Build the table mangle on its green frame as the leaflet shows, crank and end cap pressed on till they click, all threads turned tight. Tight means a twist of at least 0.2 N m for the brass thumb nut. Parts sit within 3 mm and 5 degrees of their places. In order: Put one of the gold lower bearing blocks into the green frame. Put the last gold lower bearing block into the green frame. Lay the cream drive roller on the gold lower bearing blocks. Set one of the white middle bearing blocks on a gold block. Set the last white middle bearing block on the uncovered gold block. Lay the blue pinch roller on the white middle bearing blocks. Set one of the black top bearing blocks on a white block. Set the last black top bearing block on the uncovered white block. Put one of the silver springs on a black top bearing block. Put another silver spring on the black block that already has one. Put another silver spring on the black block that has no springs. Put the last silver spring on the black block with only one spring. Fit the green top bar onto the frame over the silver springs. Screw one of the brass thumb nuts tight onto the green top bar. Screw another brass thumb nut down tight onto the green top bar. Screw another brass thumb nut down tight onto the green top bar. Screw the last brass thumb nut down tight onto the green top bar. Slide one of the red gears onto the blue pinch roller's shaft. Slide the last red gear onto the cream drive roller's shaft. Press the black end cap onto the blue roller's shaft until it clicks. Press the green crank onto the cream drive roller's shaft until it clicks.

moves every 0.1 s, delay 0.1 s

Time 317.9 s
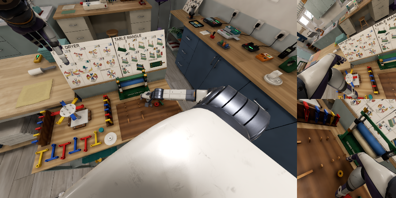C557 R495681360500600500426500567096t515488623i524604625m506606625r490540566l479539560e587603319 L421553335500600500562500421096t515512623i521394624m504394625r487393622l472396602e386527252 E461557

R499505500t500516501i500488500m500487500
R499508500t500514501i500489500m500488500
R499509500t500512500i500489500m500488500
R500510500t500514500i500487500m500488500
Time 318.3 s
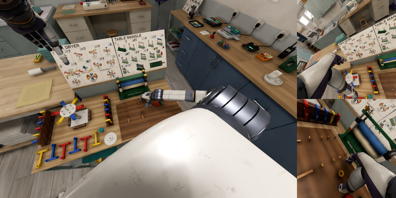C557 R495684360500600500426500567074t515504624i524592625m506593625r490540566l479539560e586604318 L421553335500600500562500421096t515512623i521394624m504394625r487393622l472396602e386527252 E461557

R500510500t500513500i500488500m500488500
R500510500t500511500i500489500m500488500
R500509500t500502500i500495500m500489500
R500508501t500502500i500495500m500495500
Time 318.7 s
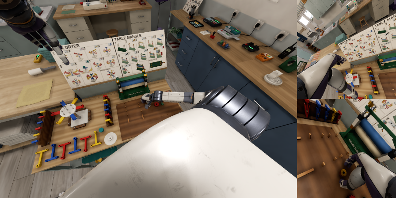C557 R495688360500600500426500567044t515518625i524577626m506578625r490540566l479539560e585606317 L421553335500600500562500421096t515512623i521394624m504394625r487393622l472396602e386527252 E461557

R500507500t500502500i500497500m500496500
R500506500t500499500i500499500m501500500
R500505500t500505499i500497499m500496499r500500499l500500499
Rt500501500i500499500m501500500r501500500
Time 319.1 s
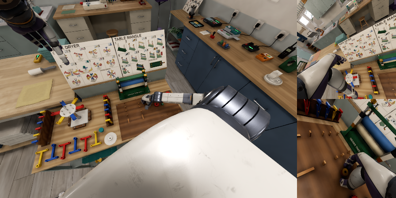C557 R495691360500600500426500567040t515519625i524573625m506573625r490540566l479539560e584607316 L421553335500600500562500421096t515512623i521394624m504394625r487393622l472396602e386527252 E461557

Rt500507499i500496500m500497500r500500499
R500500500t501512498i500494499m500495499r500500497l500500498
Rt500499500i500501500m499500500r500500501l500500501
Rt500502501i500496501m500496501r500500501
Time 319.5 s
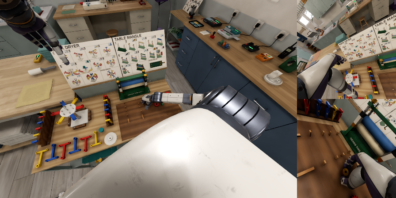C557 R495691360500600500426500567025t516528623i524568625m506569624r490540564l478539558e583608316 L421553335500600500562500421096t515512623i521394624m504394625r487393622l472396602e386527252 E461557

Rt499500501i500498501m500497501
Ri500495500
Rt500505500i500493500m500494500
Rt500504500i500494500m500495500
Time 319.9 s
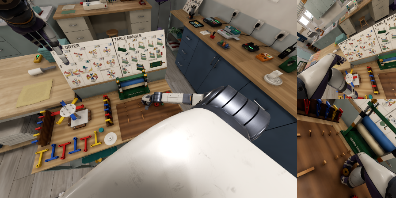C557 R495691360500600500426500567023t515528624i524566626m506566625r490540566l478539560e583608316 L421553335500600500562500421096t515512623i521394624m504394625r487393622l472396602e386527252 E461557

Rt500504500i500494500m500495500
Rt500503499i500497499m500498499
Rt501511497i499494498m500496498r500500498l501500498
Rt502519494i498491496m499493496r500500497
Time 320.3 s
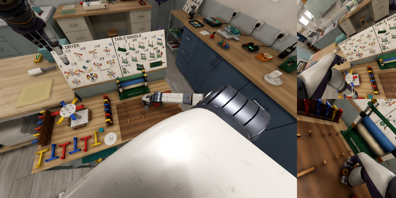C557 R495691360500600500426500567019t515528625i524562626m506563626r490540566l478539560e583608316 L421553335500600500562500421096t515512623i521394624m504394625r487393622l472396602e386527252 E461557

Rt502521493i498490496m499491496l501500497
R500498500i498489496r500500497l501500497
R499487501r500500497
R497474502500499500500l501500497
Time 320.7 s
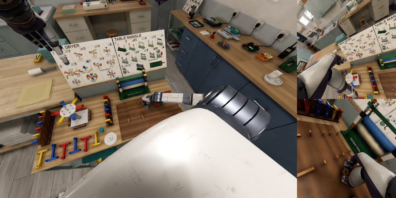C557 R495691360500600500426500567016t515531624i524562625m506562625r490540562l479539556e583608316 L421553335500600500562500421096t515512623i521394624m504394625r487393622l472396602e386527252 E461557

R490464507500495500500r500500497
R481459512500491500500
R473458517500487500500r500501497l500500498
R467459520500485500500
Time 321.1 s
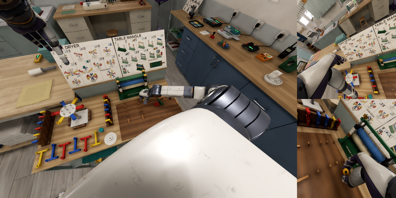C557 R489675363500600500420500560016t515531624i524562625m505562625r490540559l480539554e584602323 L421553336500600500562500421096t515512623i521394624m504394625r487393622l472396602e385527253 E461557

R465460522499484500500
R464460522499484500500r499501498l500501499
R464460521500484500500
R464459521500484500500
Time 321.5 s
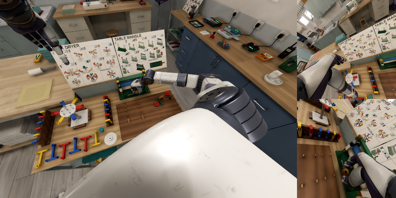C557 R475658372500600500409500540016t515531624i524562625m505562625r490541557l479540552e575595335 L421553335500600500562500421096t515512623i521394624m504394625r487393622l472396602e386527252 E461557

R465459522500484500500
R465461521500483500500r500502499l500501499
R462464523500483500500
R460469525500483500500
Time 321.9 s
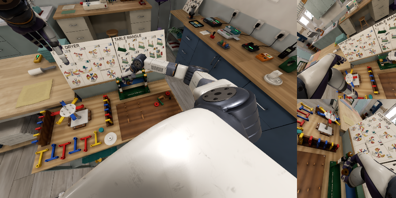C557 R460641382500600500401500517016t515531624i524562625m505562625r490542556l478541551e560591344 L421553335500600500562500421096t515512623i521394624m504394625r487393622l472396602e386527252 E461557

R457479527500483500500
R455488527500483500500
R462498522501487500500
R473502517501491500500
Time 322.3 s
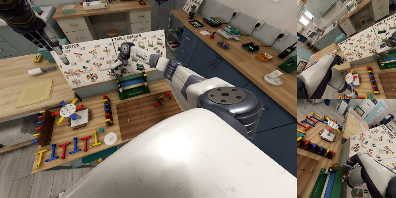C557 R440634394500600499400500491016t515531624i524562625m505562625r490543556l478541551e527584349 L421553335500600500562500421096t515512623i521394624m504394625r487393622l472396602e386527252 E461557

R488504509501495500500
R497501503
hold
hold
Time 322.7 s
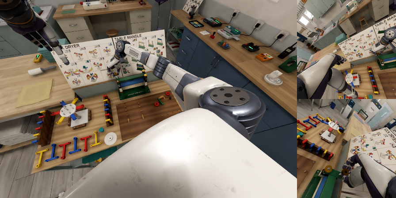C557 R437635396500600500401500486016t515531624i524562625m505562625r490543556l478541551e520582348 L421553336500600500562500421096t515512623i521394624m504394625r487393622l472396602e386527253 E461557

hold
hold
R499501500
hold
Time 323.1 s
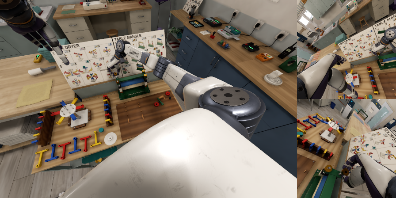C557 R437635396500600500401500486016t515531624i524562625m505562625r490543556l478541551e520582348 L421553335500600500562500421096t515512623i521394624m504394625r487393622l472396602e386527252 E461557

hold
hold
R500503499
R500506499499501501500
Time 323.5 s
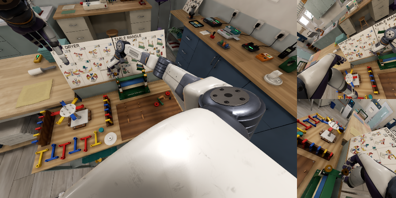C557 R437635396500600500401500486016t515531624i524562625m505562625r490543556l478541551e520582348 L421553335500600500562500421096t515512623i521394624m504394625r487393622l472396602e386527252 E461557

R500508499
R500507500
R500504500
hold
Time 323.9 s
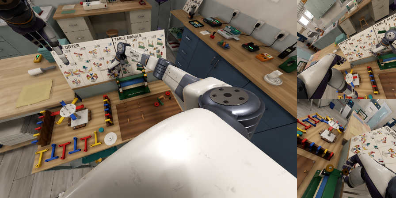C557 R437638396499600499401499487016t515531624i524562625m505562625r490543556l478541551e520584347 L421553335500600500562500421096t515512623i521394624m504394625r487393622l472396602e386527252 E461557

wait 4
R500499500
hold
hold
hold
R500504499
R500509499
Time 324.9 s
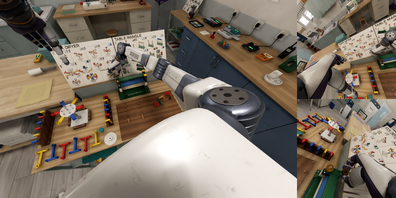C557 R437638396499600499401499487016t515531624i524562625m505562625r490543556l478541551e520584347 L421553335500600500562500421096t515512623i521394624m504394625r487393622l472396602e386527252 E461557

R500510500
R500507500500501500500
R500504500500511500500
R501501500500522500500
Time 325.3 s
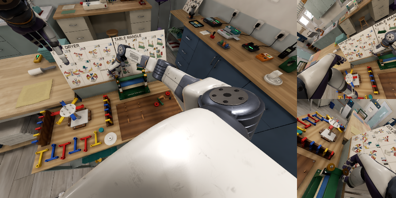C557 R437642396499600499401499490016t514531624i524562625m505562625r490543556l478541551e521586347 L421553335500600500562500421096t515512623i521394624m504394625r487393622l472396602e386527252 E461557

R501500499500528500500e528507502
R500501499500529500500
R500501499500529500500
R500500500501527500500
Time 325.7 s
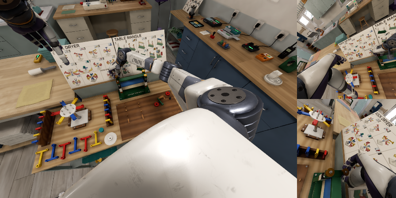C557 R437642396499600499403499524016t514531624i524562625m505562625r490543556l478541551e529588347 L421553335500600500562500421096t515512623i521394624m504394625r487393622l472396602e386527252 E461557

R500500500501517501500
R500500500500506501500
hold
hold
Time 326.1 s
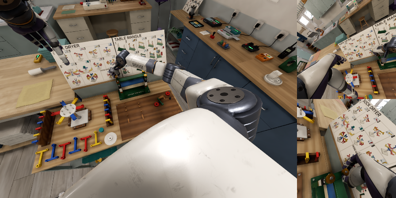C557 R437642396498600500412498548016t514531624i524562625m505562625r490543556l478541551e532590347 L421553335500600500562500421096t515512623i521394624m504394625r487393622l472396602e386527253 E461557

Rt502510497i499494498m500495498
Rt499500500i500499500m500499500
Rt500498500i500502500m500502500
Rt500496500i500504500m500504500
Rt500496500i500505500m500505500
Rt500497500
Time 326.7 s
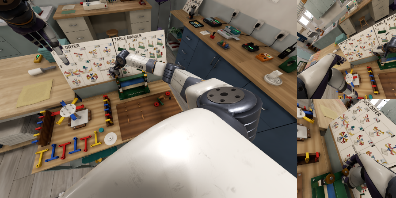C557 R437642396498600500412498547022t513528624i524565625m505565625r490543556l478541551e532590347 L421553335500600500562500421096t515512623i521394624m504394625r487393622l472396602e386527252 E461557

Rt501499500i500503500r500498502l500499502
Rt501499500r500499504l500499503
R498500501500500499500m501501500r500498507l501498506
R495500504l501499505
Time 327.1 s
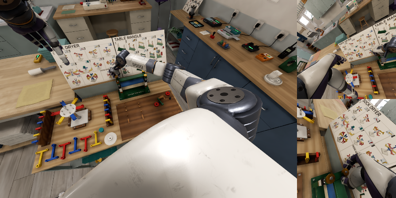C557 R437642396498600500412499547028t514526624i524568625m505568625r490542559l478540553e532590347 L421553335500600500562500421096t515512623i521394624m504394625r487393622l472396602e386527252 E461557

R491500502500500499500t501499500r500500504
R486500496r500500502l500500503
R482500495t501502500r500500502
R479500501t503506500
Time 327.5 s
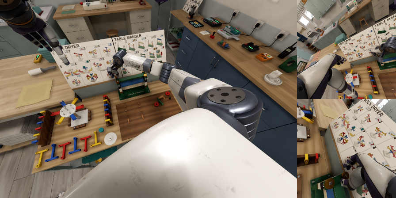C557 R432642396500600500412500547036t514518625i524568625m506569625r490541564l478539559e525589346 L421553336500600500562500421096t515512623i521394624m504394625r487393622l472396602e385527253 E461557

R482499511t502509500r500499501
R490500519t499511499r500499501
R501500521t497509499
R513501518t495505499
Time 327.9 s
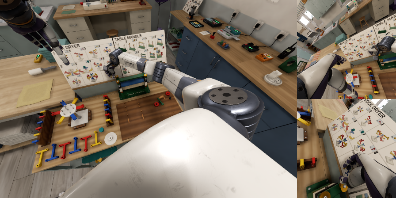C557 R428642400500600500412500548027t518527624i524568625m506569625r490540565l478539559e519587346 L421553336500600500562500421096t515512623i521394624m504394625r487393622l472396602e386527253 E461557

R519500509t497501500
R521500499t498498500
R515500489t499495501
R507500482t500495501
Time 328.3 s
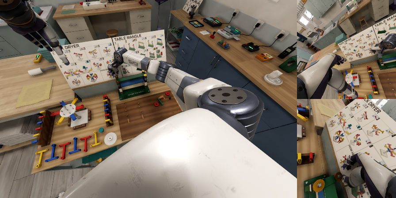C557 R435642402500600500412499548024t513530624i524568625m506569625r490540566l478539559e525588346 L421553335500600500561500421096t515512623i521394624m504394625r487393622l472396602e385527252 E461557

R497500481t502494501e510502501
R488501483
R481500490t506499500
R477500499t507503500
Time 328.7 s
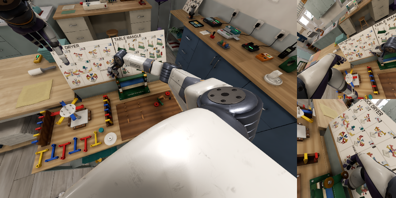C557 R433642396500600500412500547035t510519625i524568625m506569625r490540566l478539559e527589347 L421553335500600500562500421096t515512623i521394624m504394625r487393622l472396602e385527252 E461557

R480499509t507508499
R488499518t502512498
R500500521t499511498
R511500519t495508499
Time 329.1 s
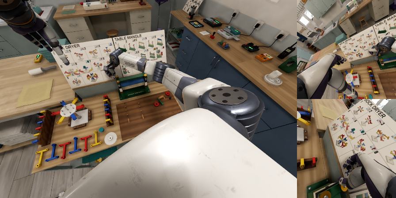C557 R428642401500600500412500548027t521527623i524568625m506569625r490540566l478539559e519586346 L421554336500600500562500421096t515512623i521394624m504394625r487393622l472396602e386527253 E461557

R519500511t495503500
R522501500t494499501
R517501489t496496501
R509501482t498492502
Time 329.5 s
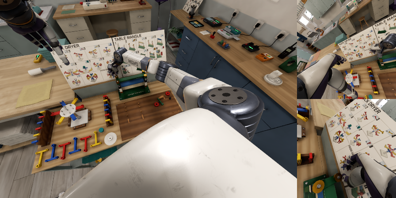C557 R434642402500600500412500548020t514534623i524568625m506569625r490540566l478539559e522587346 L421553335500600500562500421096t515512623i521394624m504394625r487393622l472396602e385527252 E461557

R497500480t501492501
R487500483t503494501
R480500490t506497501
R477499499t508502500
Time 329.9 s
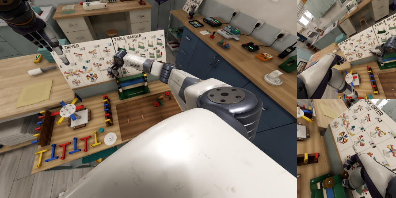C557 R432642396500600500412500548037t510517625i524568625m506569625r490540566l478539559e525589346 L421553336500600500562500421096t515512623i521394624m504394625r487393622l472396602e385527253 E461557

R480499509500500500500t507507500
R488500518t503512499
R500500522t499512498
R512500520t495510498
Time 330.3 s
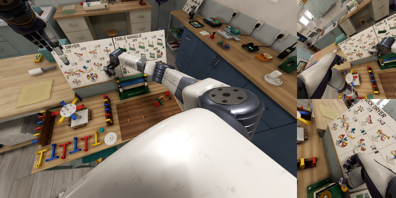C557 R428642401500600500412500548028t522526624i524568625m506569625r490540566l478539559e518587346 L421554336500600500562500421096t515512623i521394624m504394625r487393622l472396602e386527253 E461557

R519500512t493504499
R522501501t493499500
R518501491t494494501e526504504
R510501482t497491502
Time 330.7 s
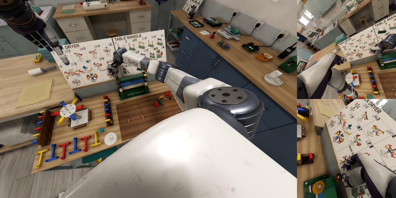C557 R435642402500600500412500548020t513534622i524568625m506569625r490540566l478539559e525588346 L421554335500600500562500421096t515512623i521394624m504394625r487393622l472396602e385527252 E461557

R498500480t499490502
R487500482t503491502
R480500489t506495502
R477500499t508501501
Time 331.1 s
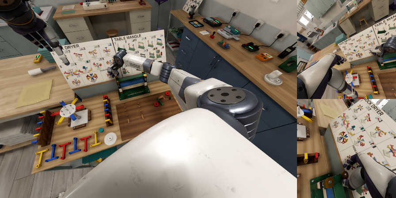C557 R432642396500600500412500548037t510516625i524568625m506569625r490540566l478539559e525589346 L421553336500600500562500421096t515512623i521394624m504394625r487393622l472396602e385527253 E461557

R481500510t507507500
R489499519t504511499
R500499522t499513499
R511500520t495510498
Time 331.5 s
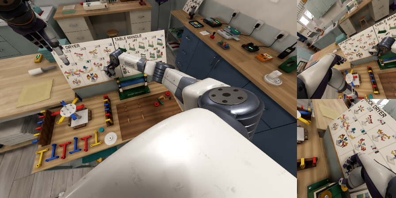C557 R427642400500600499412500548032t522522625i524568625m506569625r490540566l478539559e519587346 L421554336500600500562500421096t515512623i521394624m504394625r487393622l472396602e386527253 E461557

R519501512t492505499
R522501501t493500500
R519501491t494495501
R510501483t497491502
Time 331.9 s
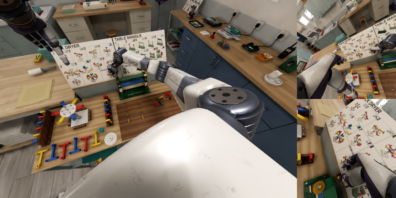C557 R435642402500600500412500548020t513534623i524568625m506569625r490540566l478539559e525588346 L421554335500600500562500421096t515512623i521394624m504394625r487393622l472396602e385527252 E461557

R499501480t500490502
R488501482t503491502
R480500489t506494501
R477499499t507500500
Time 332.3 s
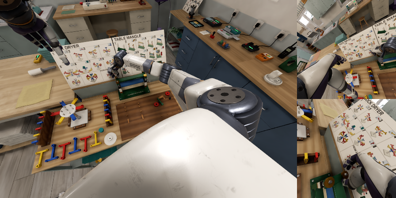C557 R432643396500600500412500548037t508516625i524568625m506569625r490540566l478539559e525589346 L421553335500600500562500421096t515512623i521394624m504394625r487393622l472396602e385527253 E461557

R480498509t509506500
R485498516t511515499
R494498518t510524499
R502499517t506532498
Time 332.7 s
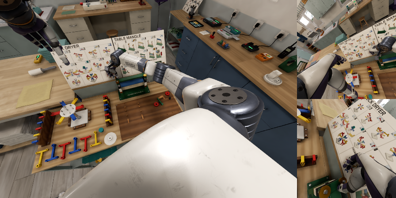C557 R429643400501600499412501548054t516500624i524568625m506569625r490540566l478539559e518588346 L421553336500600500562500421096t515512623i521394624m504394625r487393622l472396602e385527253 E461557

R508499512t502538497
R512499505t498540495e520500505
R509499495t497539493
R503499485t501529492
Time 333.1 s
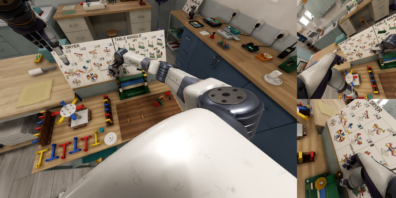C557 R435643402501600500412500548023t515531623i524568625m506569625r490540566l478539559e525588347 L421554335500600500562500421096t515512623i521394624m504394625r487393622l472396602e385527252 E461557

R494498480
R484497480t505509497
R476496484499497501500t509504500
R471496490499492501500t513501501
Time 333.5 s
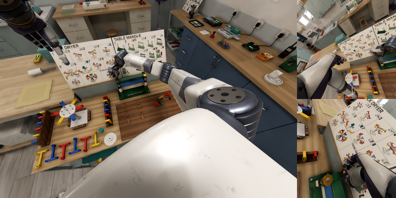C557 R434643397501600500412500548015t503538620i524568625m506569625r490540566l478539559e527589346 L421554335500600500562500421096t515512623i521394624m504394625r487393622l472396602e385527252 E461557

R473497489500489501500t519502501
R483499481500488500500t521499502
R502499482500489500500t512491503
R519498490500489500500t498488503
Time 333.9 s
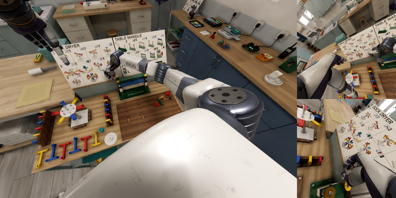C557 R429643393500600500405500531017t522536622i524568625m506569625r490540566l478539559e524589346 L421554336500600500562500421096t515512623i521394624m504394625r487393622l472396602e387527253 E461557

R526500500500488500500t494489502
R521502509500488501500
R512501512499488501500
R504500509499488500500
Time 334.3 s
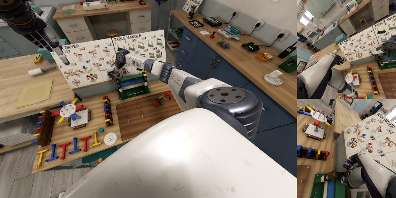C557 R436643394499600500401499515028t516526624i524568625m506569625r490540566l478539559e527589346 L421553335500600500561500421096t515512623i521394624m504394625r487393622l472396602e385527252 E461557

R499500504500491499500t499499500
R499500501500495500500
hold
R502500501500500500500
